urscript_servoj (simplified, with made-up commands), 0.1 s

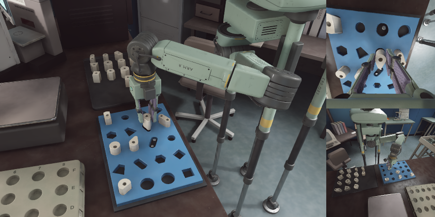R joints -83 104 72 119 69 98 45, 598 138 68, 0 -1 -100, -100 -9 0, 26. Torso joints 603. Base. Camera 753 801 659, -23 -73 -64, -95 31 0
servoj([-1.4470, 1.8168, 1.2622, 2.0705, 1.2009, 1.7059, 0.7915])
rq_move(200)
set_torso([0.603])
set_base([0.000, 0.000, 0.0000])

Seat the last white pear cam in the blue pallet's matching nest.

servoj([-1.4446, 1.8155, 1.2653, 2.0691, 1.2033, 1.7043, 0.7916])
rq_move(214)
set_base([0.000, 0.000, -0.0001])
